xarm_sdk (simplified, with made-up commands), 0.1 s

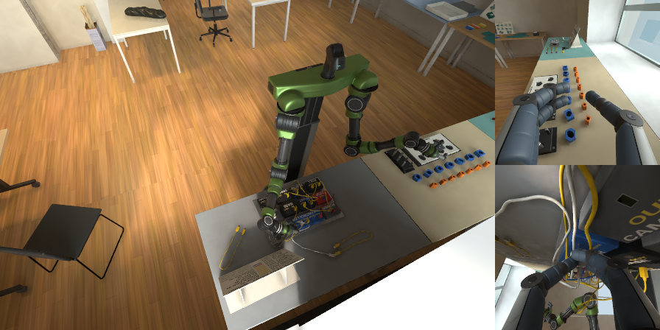R 456 -307 66, -14 72 -68, -92 -35 -18, 0, tips 0 -7 143, 12 0 142, -12 17 148. L 468 634 353, 15 93 -34, 98 -19 -9, 23, tips 0 21 145, 12 -20 146, -12 -20 146. Base. Camera 931 -788 1520, -56 22 -80, 38 93 -1
right.set_servo_cartesian([456.0, -307.4, 66.4, -165.0, 45.2, -58.4])
right.set_gripper_position(0)
right.move_thumb(0.0, -7.1, 143.0)
right.move_index(11.5, 0.4, 141.8)
right.move_middle(-11.5, 17.0, 148.2)
left.set_servo_cartesian([468.3, 634.2, 352.5, -164.3, -69.5, 64.0])
left.set_gripper_position(157)
left.move_thumb(0.0, 20.6, 145.3)
left.move_index(11.5, -19.5, 146.3)
left.move_middle(-11.5, -20.1, 146.4)
base.move(0.0, 0.0, 0.0)

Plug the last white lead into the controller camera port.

right.set_servo_cartesian([454.4, -302.6, 63.8, -165.2, 45.3, -58.7])
right.move_thumb(0.0, 7.0, 135.8)
right.move_index(11.5, -2.5, 140.4)
right.move_middle(-11.5, -4.4, 139.2)
left.set_servo_cartesian([468.3, 634.5, 352.4, -164.4, -69.4, 64.1])
